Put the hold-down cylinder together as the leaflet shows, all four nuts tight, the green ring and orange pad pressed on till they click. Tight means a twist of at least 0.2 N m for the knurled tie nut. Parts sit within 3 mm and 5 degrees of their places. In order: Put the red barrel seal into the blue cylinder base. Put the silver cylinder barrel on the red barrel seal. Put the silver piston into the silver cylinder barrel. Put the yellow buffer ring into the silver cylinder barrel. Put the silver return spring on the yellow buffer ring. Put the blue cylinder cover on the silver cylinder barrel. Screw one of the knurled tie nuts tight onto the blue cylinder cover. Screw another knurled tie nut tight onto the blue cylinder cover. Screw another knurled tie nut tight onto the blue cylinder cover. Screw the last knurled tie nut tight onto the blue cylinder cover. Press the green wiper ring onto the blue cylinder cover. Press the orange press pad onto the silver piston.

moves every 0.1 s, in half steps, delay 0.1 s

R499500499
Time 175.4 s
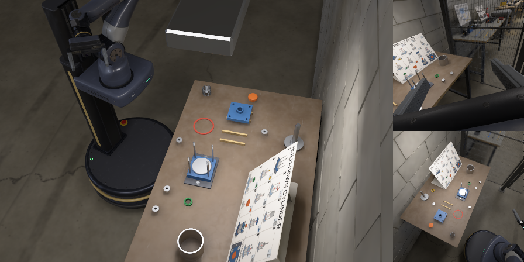C551 R392739522530522407407484466110e433706633

B503497503
B510488512
B520478524
B529468534
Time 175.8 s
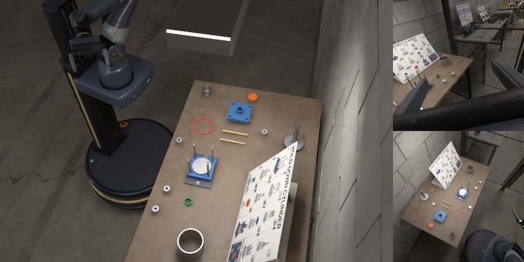C551 R394738520532521408408484465110e433706631

B535461541
B539458546
B540457547
B536460543
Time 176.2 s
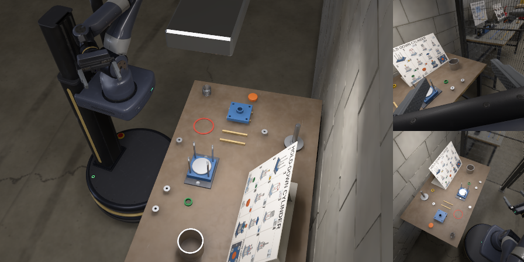C551 R410739498544522413414484452110e433706616

R500500500 B532465539
B524474529
B515484518
hold
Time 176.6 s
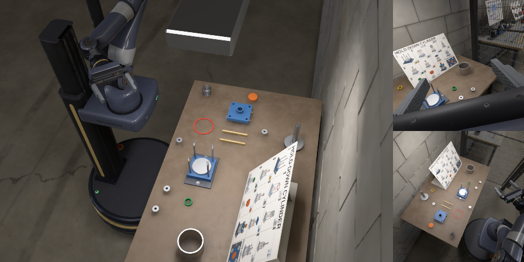C551 R425739484553522418419484444110e436706603

hold
hold
hold
hold
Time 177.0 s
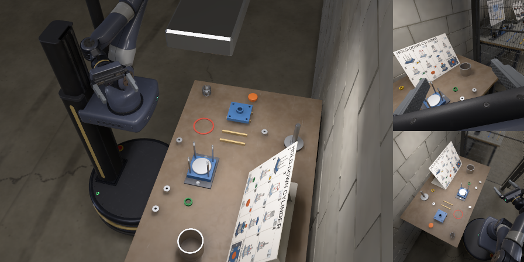C551 R425739484553522418419484443110e436706602

hold
R499476499
R500450497
R501426499
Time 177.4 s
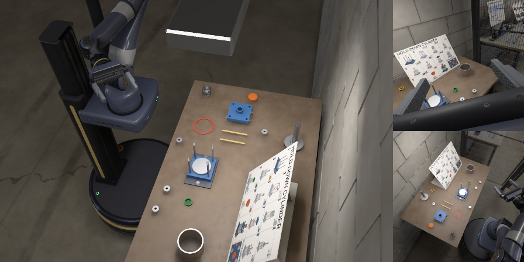C551 R425735484553522418419484443110e436707602

R501410499
R500398497
R500394497
R500392497
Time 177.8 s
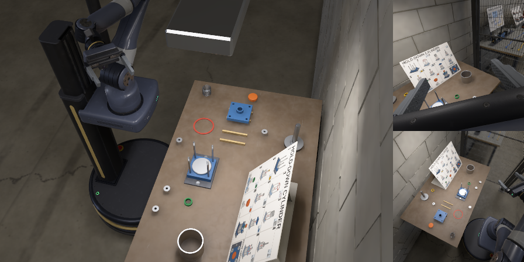C551 R425715484553522418419484443110e437708604

R501392499501498501500
R507390501506492502500
R514392505509486502500
R523396510511480502500
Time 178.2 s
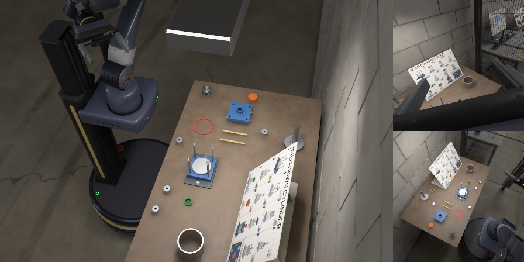C551 R426691485556525421422485440110e434704600

R532404515513476503500
R542410519512470505500
R551422524510466506500
R557436526510464506500
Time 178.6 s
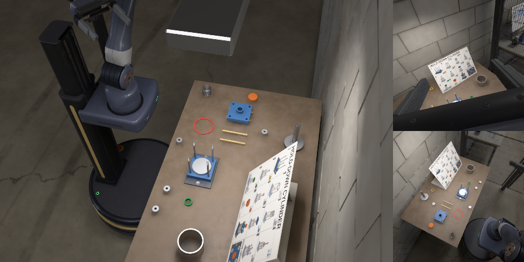C551 R434671489568535436435489425110e425696592

R558450528510462506500
R560464529507462507500
R560472529507464507500
R553482528506468505500
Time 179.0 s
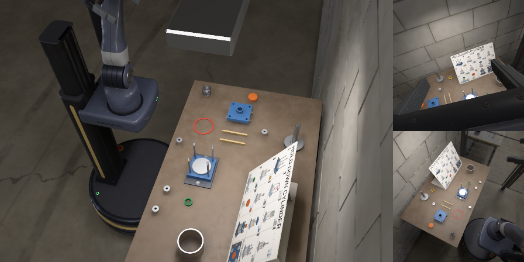C551 R445662494579542456455491411110e412690583

R545492524504472504500
R542498521504476504500
R538504520503478505500
R542510521503476505500
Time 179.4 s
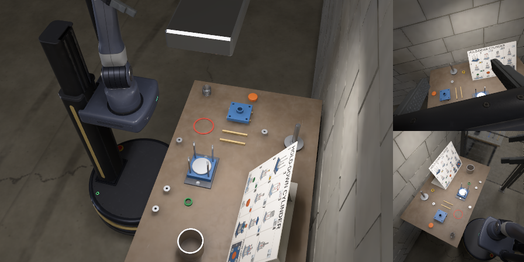C551 R456659501585548477477494403110e405688577

R548514527503472505500
R556526531503468508500
R562538533505466510500
R564554533505466512500
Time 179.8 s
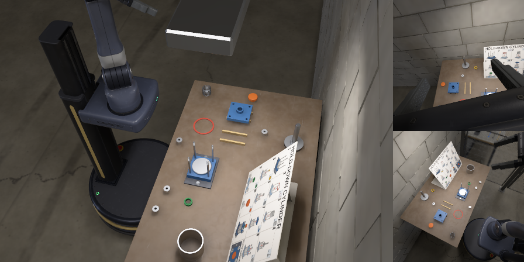C551 R467664507585553497499495400110e399686572

R565568536504464514500
R560582535502468513500
R553590531502472510500
R547596525502478507500
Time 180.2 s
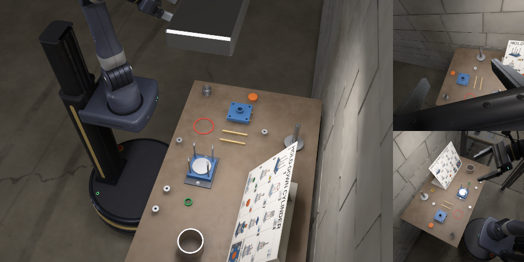C551 R481679515577561518524499403110e396685565

R541598520502484504500
R535602518500488503500
R531604514500490500500
R525606511500492500500
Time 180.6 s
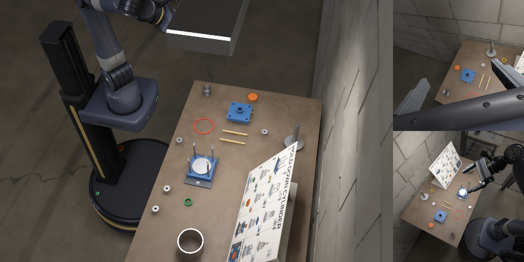C551 R489701520572563528536500407110e393685564

R520604510
R517608507500496500500
R513606506
R510608504500498500500
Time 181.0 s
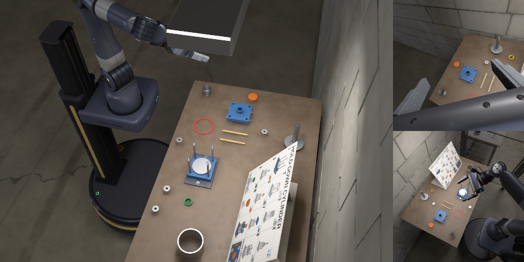C551 R494725522571563531540500408110e392685563

R507608504
R504608501
R503606500
R500610500
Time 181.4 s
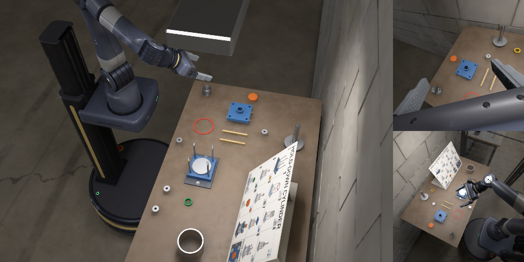C551 R496745523571563532540500409110e395684559

R499610499499498501500
R499608499
R499608499
R499610499
